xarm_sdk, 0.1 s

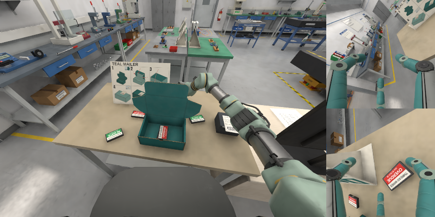R 747 -127 85, 50 41 -76, -60 -47 -65, 125, tips 0 -70 147, 61 35 147, -61 35 147. L 216 598 339, 97 15 -19, 7 -92 -39, 77, tips 0 47 147, 40 -23 147, -41 -23 147. Base. Head 0 45. Camera 107 2 579, 70 0 -71, 0 -100 0
right.set_servo_cartesian([747.1, -126.7, 85.1, -139.7, 0.2, -51.4])
right.set_gripper_position(747)
right.move_thumb(0.0, -70.2, 146.8)
right.move_index(60.9, 35.4, 146.6)
right.move_middle(-61.3, 35.3, 146.7)
left.set_servo_cartesian([215.8, 597.7, 339.3, -115.2, -64.2, -58.2])
left.set_gripper_position(463)
left.move_thumb(0.0, 46.8, 146.8)
left.move_index(40.3, -23.4, 146.8)
left.move_middle(-40.5, -23.4, 146.7)
base.move(0.0, 0.0, 0.0)
head.move(-0.1, 45.0)

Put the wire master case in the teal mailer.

right.set_servo_cartesian([747.3, -127.2, 81.6, -139.7, 0.1, -51.5])
right.move_index(61.2, 35.7, 146.5)
right.move_middle(-60.9, 35.6, 146.6)
left.set_servo_cartesian([215.8, 597.8, 339.2, -115.3, -64.2, -58.1])
left.set_gripper_position(466)
left.move_thumb(0.0, 46.7, 146.9)
left.move_index(40.6, -23.5, 147.0)
left.move_middle(-40.6, -23.4, 147.0)
base.move(0.2, 0.1, 0.0)
head.move(0.0, 45.0)
